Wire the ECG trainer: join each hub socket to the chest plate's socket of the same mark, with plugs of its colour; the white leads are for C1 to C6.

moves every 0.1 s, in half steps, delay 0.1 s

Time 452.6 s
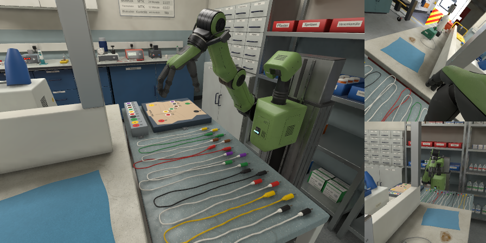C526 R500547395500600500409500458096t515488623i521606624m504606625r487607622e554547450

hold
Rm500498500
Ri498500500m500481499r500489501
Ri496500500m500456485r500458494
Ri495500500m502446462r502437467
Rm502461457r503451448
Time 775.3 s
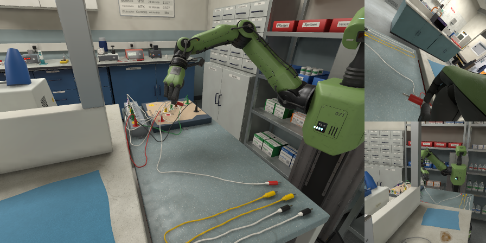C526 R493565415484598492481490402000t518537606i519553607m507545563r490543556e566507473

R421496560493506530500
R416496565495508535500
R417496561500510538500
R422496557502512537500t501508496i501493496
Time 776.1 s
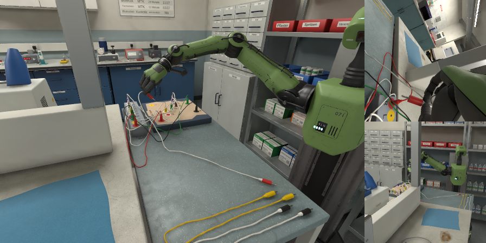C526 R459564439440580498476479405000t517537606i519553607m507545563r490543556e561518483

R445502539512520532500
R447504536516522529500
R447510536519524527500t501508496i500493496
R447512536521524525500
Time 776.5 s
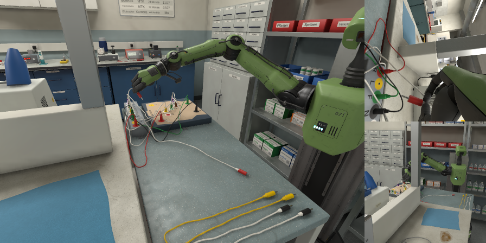C526 R447564448424564515466481408000t517537606i520553608m507545563r490543556e559521483

R449520536522524522500
R450528535521524520500t502509495i502492495
R464542524520522515500t502510495i502491495
R477548514513516508500t502509495i501492495
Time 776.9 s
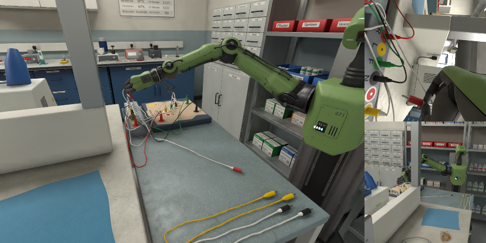C526 R437568457421548538452489413000t517537606i520552607m507545563r490543556e554524477

R491534505508508504500t502508496i500493496
Rt502507497i501494497
hold
R500500500
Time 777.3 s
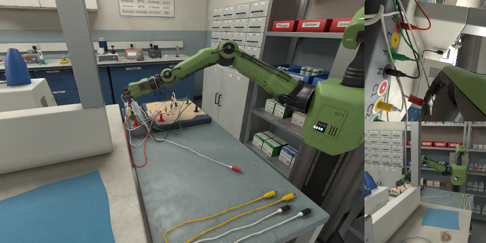C526 R435574458422543544448492415000t517537607i519552608m507545563r490543556e551527473

hold
R500504500498502501500
R503516501493510504500
R503532501487516506500
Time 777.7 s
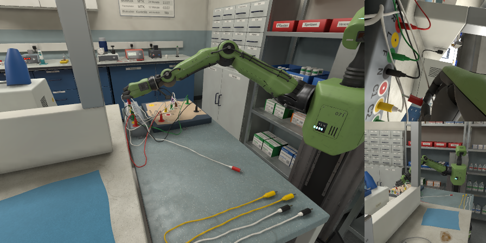C526 R435574458422544545447491416000t517537607i519553608m507545563r490543556e551527473

R503536501491514505500
R500530500496508501500
R500520500
R500514500500502500500
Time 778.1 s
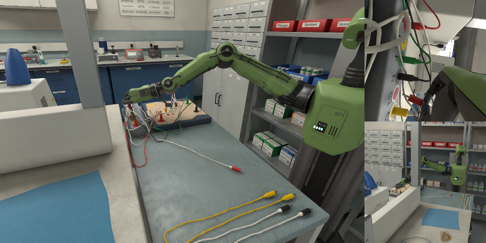C526 R435581459425544549440485421000t517537607i519553608m507545563r490543556e549529472

R500508500
R500506500
R500504500500500500500
R500508500500502500500
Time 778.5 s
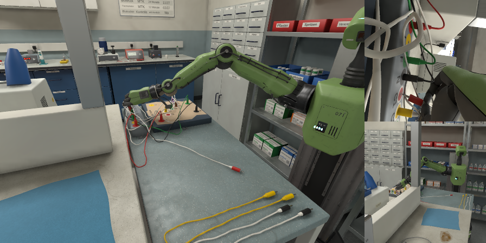C526 R435583459425544549440485422000t517537607i519553608m507545563r490543556e548530471

R500508500
R499508498
hold
R502504499t502509495i502492495
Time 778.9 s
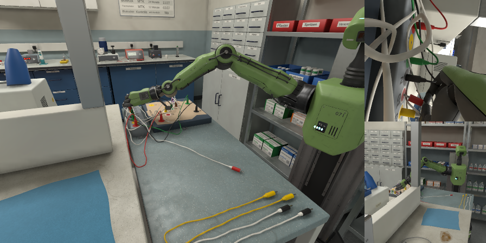C526 R435584459425544550439485422000t516537607i519553608m507545563r490543556e548530471

R504504499t502510494i502491494
R505504496t502512493i501489493
R510504492500498500500t503513493
R513502489t504514492i502487491
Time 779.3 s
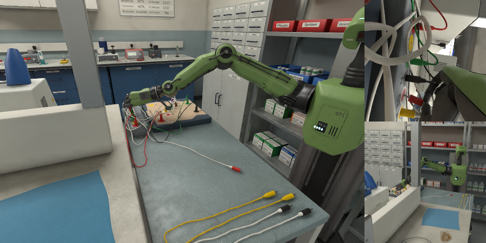C526 R436584459425544550439485422000t516538606i520553608m507545563r490543556e548530471

R517506488499496498500i502486491
R517508488t504515491
R512506492
hold
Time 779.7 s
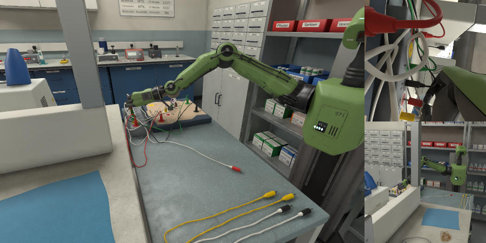C526 R438584457424544548441484421000t515538607i519553608m507545563r490543556e549529472

hold
hold
hold
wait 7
R501512497502500499500
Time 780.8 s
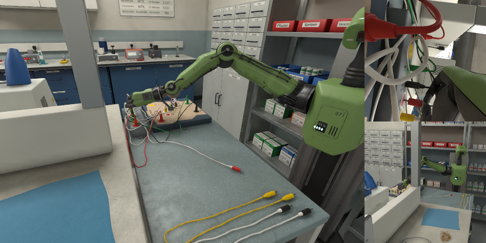C526 R439584456424544548441484421000t515538607i519553608m507545563r490543556e550529473

R503518497502502499500
R504524499
R502522499499502498500
R500526500499502498500
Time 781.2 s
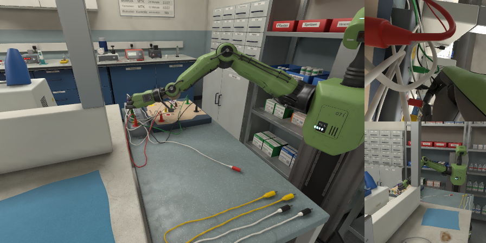C526 R439585456424543550440484422000t514538607i519553608m507545563r490543556e549529472

R500530500
R500530500
hold
R502522499501500496500
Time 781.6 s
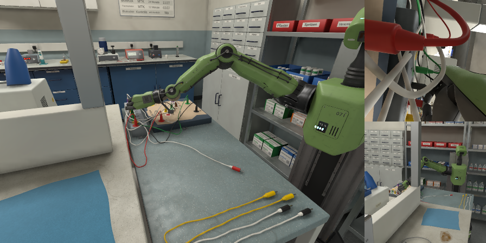C526 R439586456425543551439483423000t514538607i519553608m507545563r490543556e548530471

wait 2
R502512499503498497500t505510494i502491494m500500502r500499502
R502502499503496497500t504501498i500501498m500500504r500499505
R502500499501496497500t503495500i499508500m500497508r500499507
R505496496499498498500t503494500i499509500m499499509r500500507
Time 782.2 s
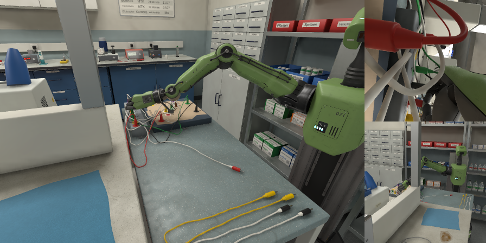C526 R439586456425543550439484422000t515538606i519554608m507545565r490542558e548530472

R515482489492498501500t502494501i499508501r500499505
R528466482481496500500t501497500i500505500r500499503
R535460478472494497500i500501500m500500501
R535466478467492494500i500499500
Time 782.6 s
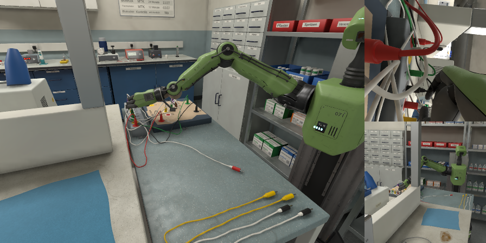C526 R441583454424547545441479422007t518532607i518564608m506544573r490541565e551528476

R535474478465492490500t500501500i500498500
R535478478465490488500
R535480478465488488500
R535484478465488488500
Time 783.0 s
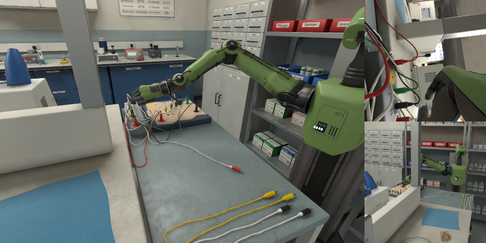C526 R449578449425560527444463426006t518532606i518563608m506543574r490541566e557526485

R535486478467488488500
R533488479467486488500
R534488481466484486500
R534490481468484485500
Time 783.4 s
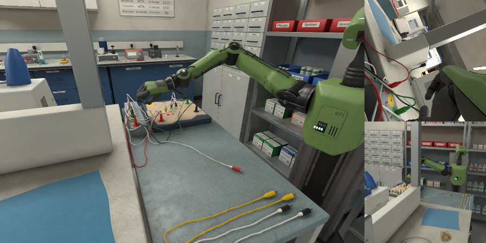C526 R456575443429571504447450432005t518532606i518562608m506543574r490541566e562529494

R535492478470482485500
R534492476472480484500
R538492475475478483500
R540490474479474482500
